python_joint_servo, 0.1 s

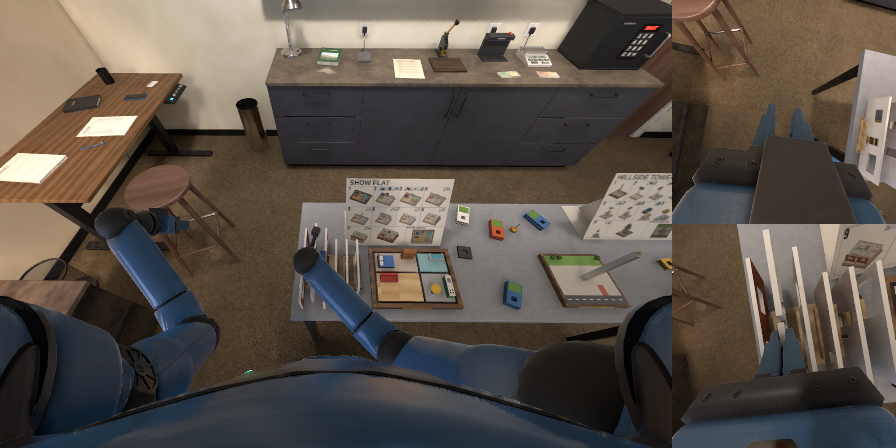R joints -43 12 83 -21 -73 -133, 502 80 146, 49 0 -87, -1 -100 -1, 7. L joints 40 17 102 21 -93 -35, 535 500 301, 54 0 -84, -1 -100 0, 24. Torso joints 797. Base. Head 0 56. Camera 102 0 951, 56 0 -83, 0 -100 0
right.servo_j([-0.759, 0.205, 1.441, -0.361, -1.274, -2.328])
right.gripper.move(0.007)
left.servo_j([0.706, 0.305, 1.777, 0.361, -1.623, -0.608])
left.gripper.move(0.024)
torso.move(0.797)
base.move(0.000, 0.000, 0.000)
head.move(-0.001, 0.977)

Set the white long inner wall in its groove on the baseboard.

right.servo_j([-0.762, 0.180, 1.632, -0.368, -1.450, -2.335])
right.gripper.move(0.000)
